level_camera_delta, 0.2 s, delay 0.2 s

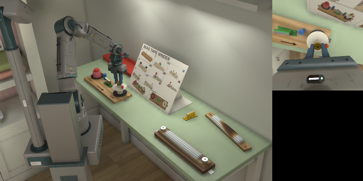R -174 1034 1785, 0 100 0, 82 0 -58, 24. Base. Camera 1141, -3 53 85, 100 6 0

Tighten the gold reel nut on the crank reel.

R500498501501506500516 B500500500
